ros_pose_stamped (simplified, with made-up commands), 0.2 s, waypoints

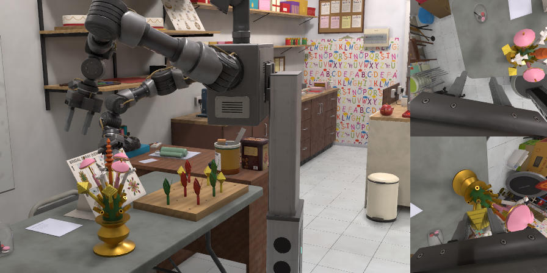R 569 35 293, -28 58 -77, -87 20 46, 37. L 534 342 498, 29 16 -94, -58 -76 -31, 51. Base. Camera -302 1735 769, 27 -94 -19, -96 -27 -2
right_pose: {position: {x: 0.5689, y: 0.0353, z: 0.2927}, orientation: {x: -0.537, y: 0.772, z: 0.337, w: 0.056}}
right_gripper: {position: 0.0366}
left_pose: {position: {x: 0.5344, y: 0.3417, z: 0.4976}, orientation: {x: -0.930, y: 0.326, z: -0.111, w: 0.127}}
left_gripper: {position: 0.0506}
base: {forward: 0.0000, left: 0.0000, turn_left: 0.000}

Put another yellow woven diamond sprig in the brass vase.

right_pose: {position: {x: 0.5659, y: 0.0413, z: 0.2849}, orientation: {x: -0.537, y: 0.772, z: 0.337, w: 0.056}}
right_gripper: {position: 0.0271}
left_pose: {position: {x: 0.5343, y: 0.3414, z: 0.4977}, orientation: {x: -0.930, y: 0.326, z: -0.111, w: 0.127}}
